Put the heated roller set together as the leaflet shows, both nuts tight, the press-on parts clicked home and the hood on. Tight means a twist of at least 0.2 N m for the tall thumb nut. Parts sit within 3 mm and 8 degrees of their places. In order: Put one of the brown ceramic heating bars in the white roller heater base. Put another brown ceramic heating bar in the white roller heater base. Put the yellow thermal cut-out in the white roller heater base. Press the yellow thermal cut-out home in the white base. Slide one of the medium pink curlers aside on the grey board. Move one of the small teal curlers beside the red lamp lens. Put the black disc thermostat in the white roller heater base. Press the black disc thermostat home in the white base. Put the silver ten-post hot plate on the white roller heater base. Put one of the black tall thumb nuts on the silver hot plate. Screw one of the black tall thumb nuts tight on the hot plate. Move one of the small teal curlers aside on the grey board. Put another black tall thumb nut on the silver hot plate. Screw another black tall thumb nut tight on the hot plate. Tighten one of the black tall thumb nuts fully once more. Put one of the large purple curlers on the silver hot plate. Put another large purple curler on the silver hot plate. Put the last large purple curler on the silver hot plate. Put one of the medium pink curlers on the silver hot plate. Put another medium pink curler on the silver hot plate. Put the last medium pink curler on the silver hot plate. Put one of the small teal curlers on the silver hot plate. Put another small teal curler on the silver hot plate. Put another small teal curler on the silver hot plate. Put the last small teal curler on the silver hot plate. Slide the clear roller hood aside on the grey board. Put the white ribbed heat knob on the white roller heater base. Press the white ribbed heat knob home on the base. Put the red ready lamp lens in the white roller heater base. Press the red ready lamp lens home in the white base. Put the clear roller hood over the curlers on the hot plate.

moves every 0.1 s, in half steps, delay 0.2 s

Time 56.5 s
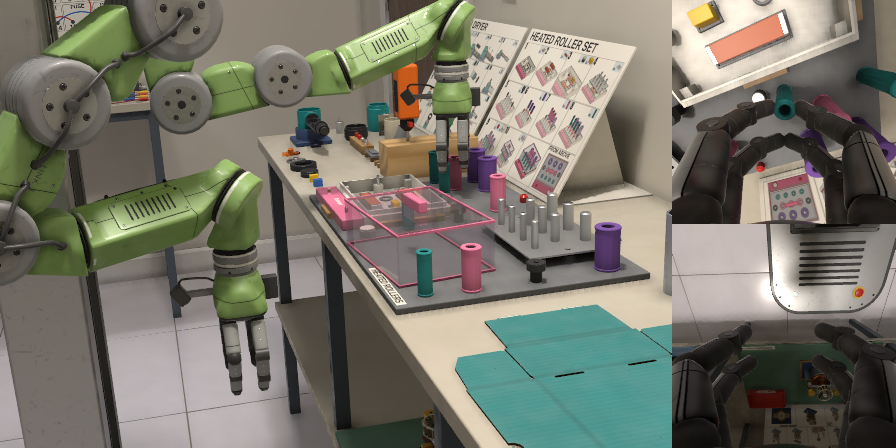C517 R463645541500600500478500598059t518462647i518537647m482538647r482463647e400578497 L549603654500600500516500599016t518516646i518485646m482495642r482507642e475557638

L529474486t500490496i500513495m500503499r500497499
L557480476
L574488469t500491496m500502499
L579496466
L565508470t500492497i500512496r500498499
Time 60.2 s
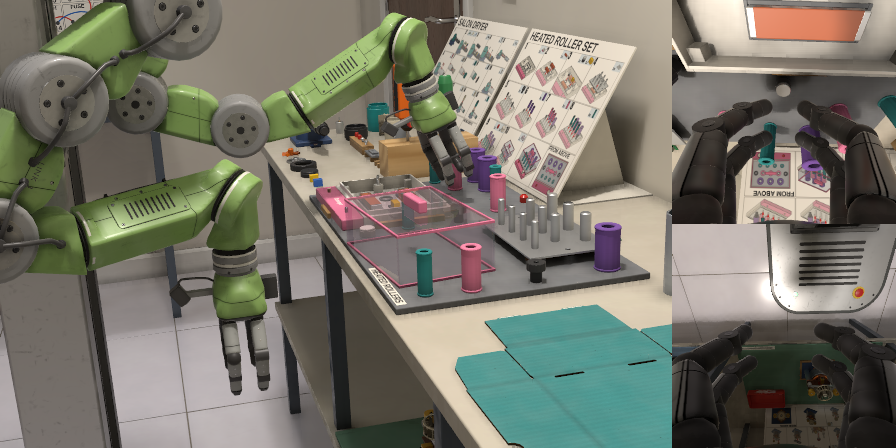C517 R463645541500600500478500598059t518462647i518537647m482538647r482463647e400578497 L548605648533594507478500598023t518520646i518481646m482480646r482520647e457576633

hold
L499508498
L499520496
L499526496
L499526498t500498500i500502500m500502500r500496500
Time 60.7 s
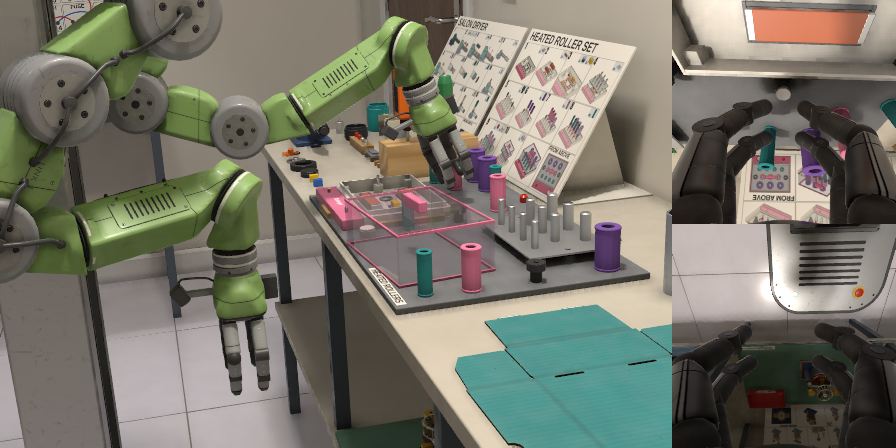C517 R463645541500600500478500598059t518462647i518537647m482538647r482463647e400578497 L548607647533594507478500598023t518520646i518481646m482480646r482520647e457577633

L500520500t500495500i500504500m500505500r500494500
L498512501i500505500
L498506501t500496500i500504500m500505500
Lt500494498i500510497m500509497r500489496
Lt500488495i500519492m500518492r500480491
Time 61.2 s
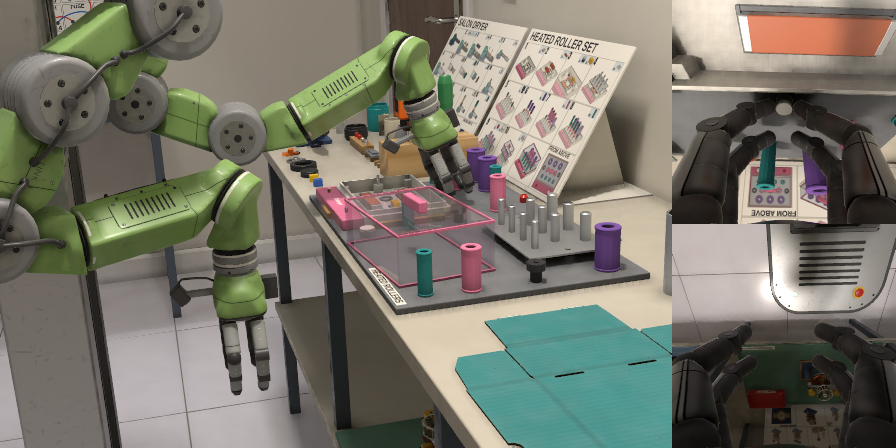C517 R463645541500600500478500598059t518462647i518537647m482538647r482463647e400578497 L548613647533594507478500598015t518516646i518484647m482484646r482515647e455579632

Lt500485493i500522489m500520490r500478489
Lt500487494i500518491m500511494r500488494
Lt500488495i500517493m500510496r500491496
L497490500t500489496i500515494m500508497r500492497
L497472500r500493497
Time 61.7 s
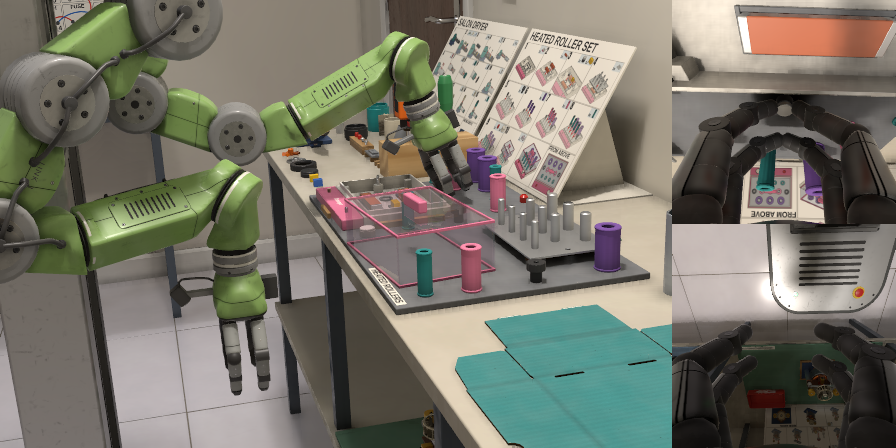C517 R463645541500600500478500598059t518462647i518537647m482538647r482463647e400578497 L548613647533594507478500598011t518514646i518487646m482493643r482505643e455579632

L484454504502498499500t500490496i500514494m500507497r500493497
L455442510500494500500t500491497i500512496m500506498r500495498
L427456518500488500500t500492497i500511496m500504498r500496498
L407486525500486500500t500493498i500510497m500503499r500497499
L404510524501486502500t500494498i500509497m500501500r500499500
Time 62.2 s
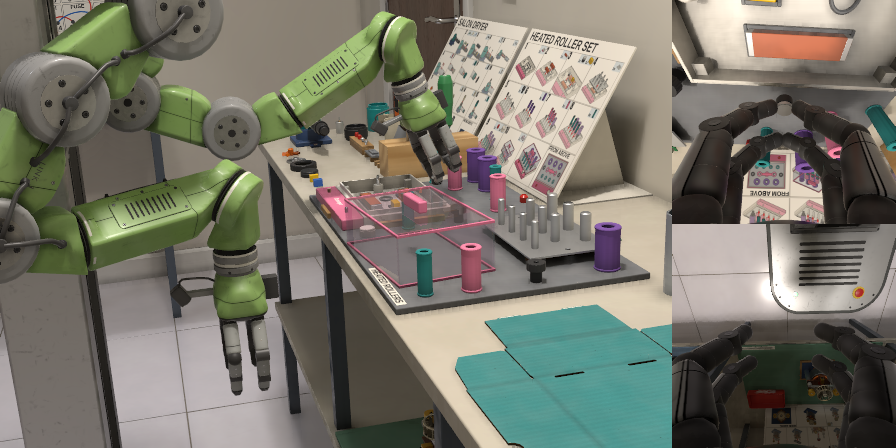C517 R463645541500600500478500598059t518462647i518537647m482538647r482463647e400578497 L541603648534594509475500597012t518514646i518486646m482493644r482505644e453577632

L416524521501488502500t500495498i500507497r500499500
L443530514500492503500t500496498i500506498m500499500r500501500
L473530507t500497499i500504499m500498501r500502501
L492522503t500498499i500503499m500497501r500503501
L498510501t500497499i500505499m500499501r500501501
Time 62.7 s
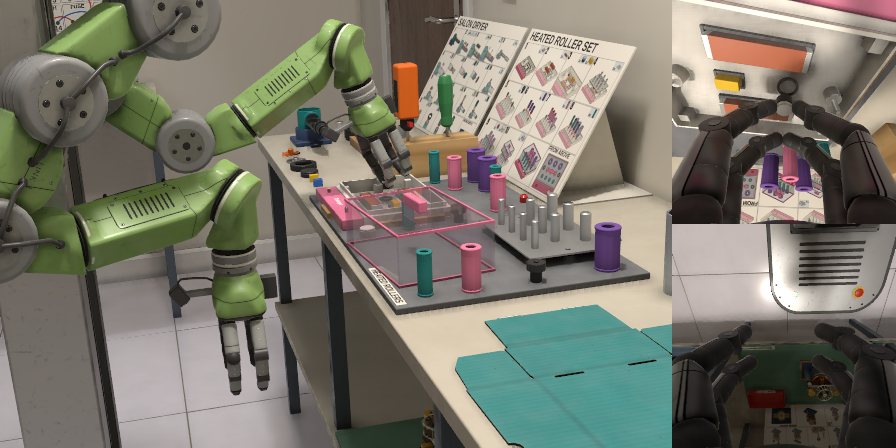C517 R463645541500600500478500598059t518462647i518537647m482538647r482463647e400578497 L521608653532594512465500594013t518514646i518485647m482491645r482507644e433581630

hold
hold
hold
L501500502t500498499i500503498m500499500r500502500
L501502502m500498500
L500506503i500502499m500497500
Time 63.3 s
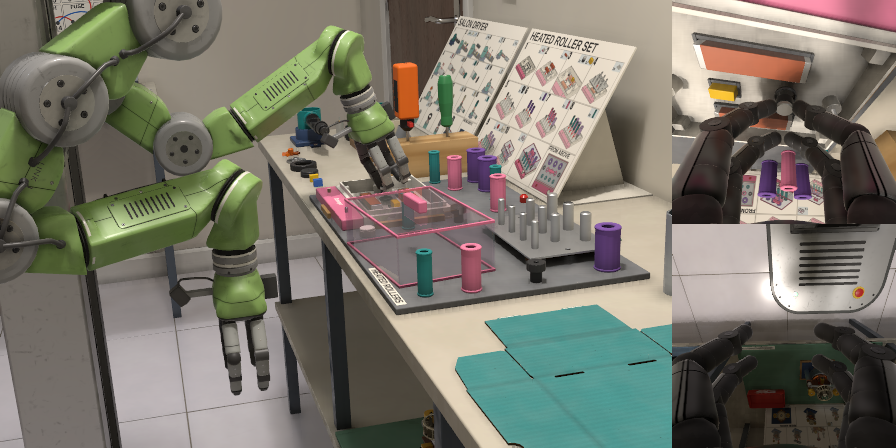C517 R463645541500600500478500598059t518462647i518537647m482538647r482463647e400578497 L520609654532594512465500594013t518515647i518485647m482490646r482508645e433582630

L500506503t500496499i500504499m500501500r500499500
L500506500t500493498i500509497m500506498r500494498
L500506500t500491497i500513495m500509496r500491496
L500506500t500493497i500512496m500506497r500494497
L500508500t500494498i500509497m500502499r500498499
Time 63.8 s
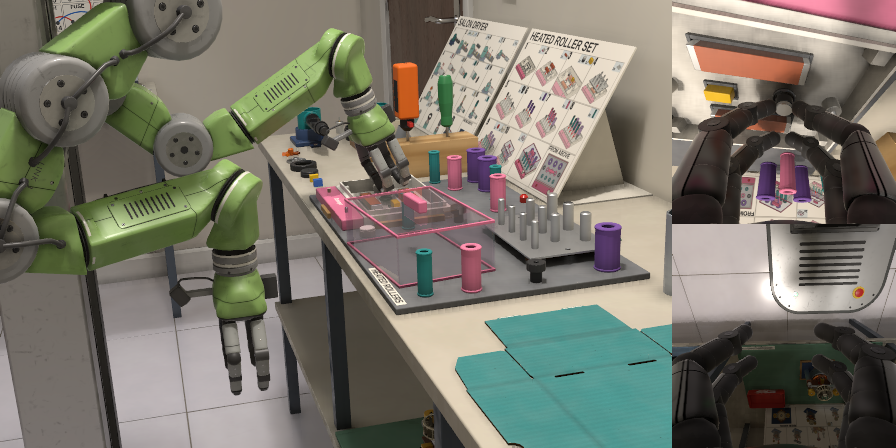C517 R463645541500600500478500598059t518462647i518537647m482538647r482463647e400578497 L521610654532594512465500594013t518514646i518485647m482490645r482508645e432582629

L500506500t500496499i500507498m500500501r500500501
Li500506498m500499501r500501501
L500500500t500496499i500505499m500499501r500501501
Lr500501500
hold
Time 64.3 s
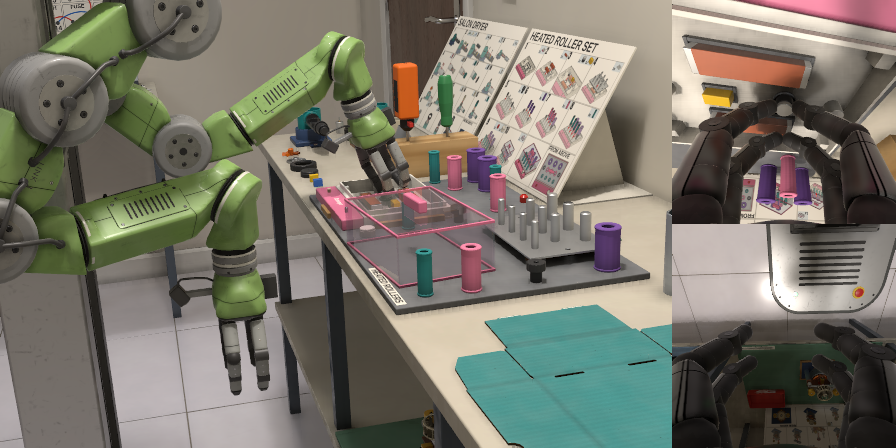C517 R463645541500600500478500598059t518462647i518537647m482538647r482463647e400578497 L521611654532594512465500594013t518514647i518486647m482491645r482507645e432583629

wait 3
Lt500498499i500503499
Lt500499500i500501500
Lt500501500i500499500m500499500r500501500
Lt500502500i500498500m500498500r500502500
Lt500503500i500497500m500497500r500503500
Lt500503500i500497500m500496500r500504500
Lt500503500i500496500m500493501r500508501
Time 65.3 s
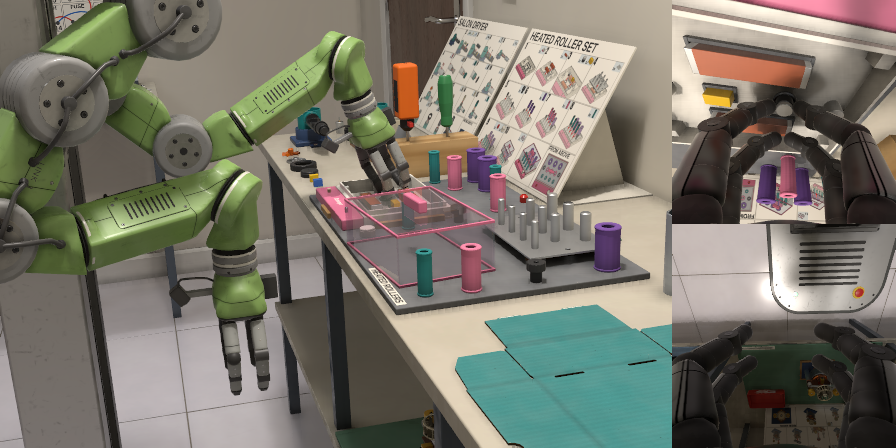C517 R463645541500600500478500598059t518462647i518537647m482538647r482463647e400578497 L521611654532594512465500594017t518516647i518484647m482490645r482508645e432583629

Li500498499m500493501r500508501
Li500499500r500507502
Lm500497501r500504501
L501494502
L501484502m500499500
